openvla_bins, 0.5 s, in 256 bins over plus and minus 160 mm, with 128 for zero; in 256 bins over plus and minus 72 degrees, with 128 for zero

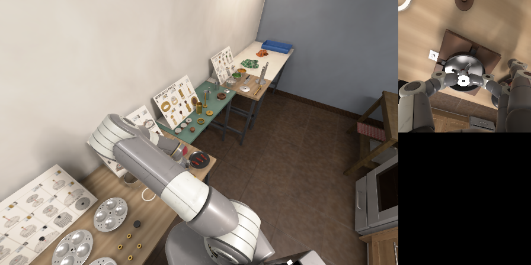R -120 268 1010, 1 67 74, 22 -72 66, 17, tips 0 -23 157, 30 98 176, 0 17 159, -30 95 176. Base. Camera 975, 0 -67 -74

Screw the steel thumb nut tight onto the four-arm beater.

128 128 128 128 128 128 54 128 116 132 128 140 121 128 145 133 128 139 122 128 128 128
